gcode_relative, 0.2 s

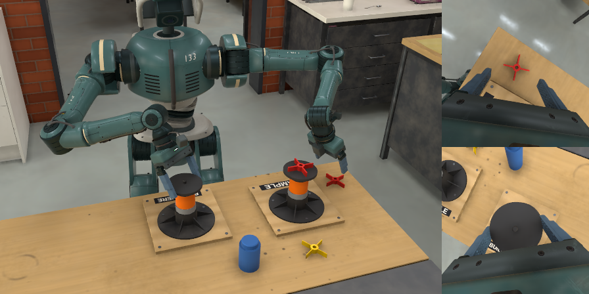R 472 7 141, 33 33 -89, 73 -68 2, 98. L 346 485 91, -18 36 -92, 88 47 1, 98. Base. Camera 1532 -48 921, -84 12 -53, 14 99 0

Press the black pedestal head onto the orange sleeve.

T1 G91 G1 X0.0 Y-0.6 Z-1.7 A0.0 B0.0 C0.0 S88.4
